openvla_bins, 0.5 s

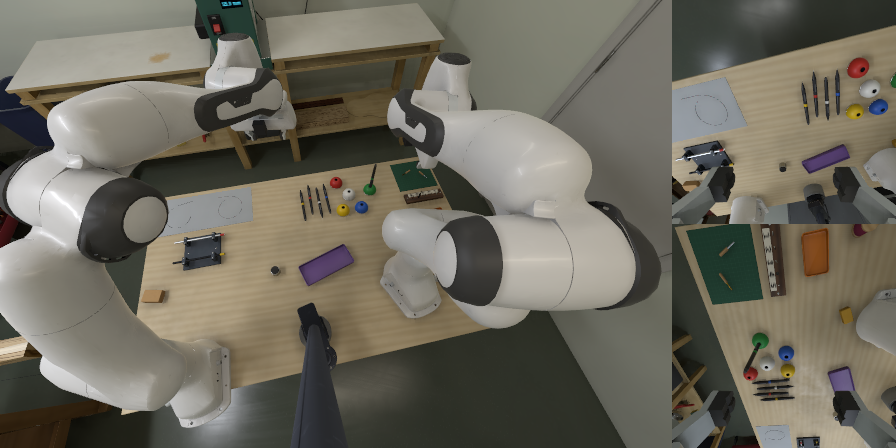R 249 -222 795, -1 47 88, 10 88 -46, 80. L -221 -286 833, 6 53 85, 100 -1 -6, 80. Camera 1695, 0 -47 -88

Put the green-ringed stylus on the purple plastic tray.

128 128 128 128 128 128 255 179 136 148 92 125 68 255
